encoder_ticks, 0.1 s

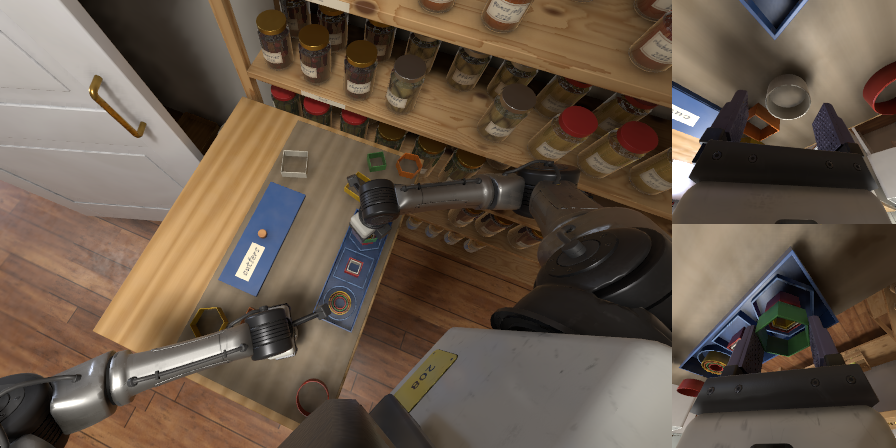R joints 9 49 -45 126 39 -92 60, 306 -245 93, 0 0 -100, -8 -100 0, 56. L joints 69 21 -124 123 48 -69 -4, 260 69 82, 0 0 -100, -87 50 0, 81. Torso joints 534. Base. Camera 199 -35 794, 23 -21 -95, -67 -74 0
2150,2604,1535,3481,2496,998,2729,56,2834,2292,635,3448,2599,1258,2001,81,534,0,0,2048

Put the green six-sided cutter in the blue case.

2148,2603,1533,3477,2492,1002,2727,43,2847,2311,613,3460,2588,1275,1952,81,534,0,0,2048
